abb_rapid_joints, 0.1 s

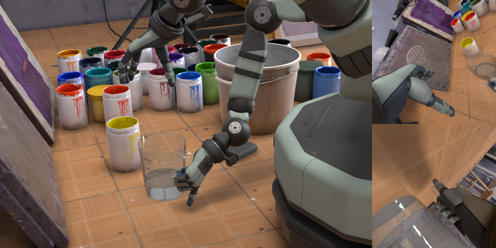R joints 85 -14 12 80 -32 39 -143, 508 86 57, 90 15 -41, -29 91 -29, 0, tips 56 80 66, 19 38 54, 4 37 50, -11 35 44. L joints 151 34 36 125 47 4 -10, 479 195 365, 0 0 -100, -100 0 0, 81, tips 13 10 103, 18 -89 104, 3 -89 105, -11 -90 102. Torso joints 54. Camera -35 1045 710, 42 -81 -41, -90 -44 -4
T_ROB_R: MoveAbsJ [84.8,-14.1,12.0,79.7,-31.6,39.1,-143.0], vmax, fine, tool0;
T_ROB_R: g_MoveTo 0.0;
T_ROB_R: Set_thumb [55.7,80.3,66.2];
T_ROB_R: Set_index [18.5,38.2,54.3];
T_ROB_R: Set_middle [4.5,37.2,49.9];
T_ROB_R: Set_ring [-10.9,35.5,44.5];
T_ROB_L: MoveAbsJ [151.3,34.2,36.5,125.4,46.8,3.9,-9.9], vmax, fine, tool0;
T_ROB_L: g_MoveTo 80.6;
T_ROB_L: Set_thumb [12.6,10.3,103.3];
T_ROB_L: Set_index [17.7,-89.0,104.3];
T_ROB_L: Set_middle [3.4,-89.5,105.3];
T_ROB_L: Set_ring [-10.5,-90.1,102.1];
Set_torso [53.9];

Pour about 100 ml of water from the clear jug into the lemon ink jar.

T_ROB_R: MoveAbsJ [84.8,-14.2,12.0,79.9,-31.6,39.5,-143.3], vmax, fine, tool0;
T_ROB_R: Set_thumb [54.3,80.0,66.5];
T_ROB_R: Set_index [18.6,39.3,51.7];
T_ROB_R: Set_middle [4.6,38.6,47.6];
T_ROB_R: Set_ring [-11.0,37.5,42.1];
T_ROB_L: MoveAbsJ [151.4,34.2,36.5,125.4,46.9,3.9,-9.9], vmax, fine, tool0;
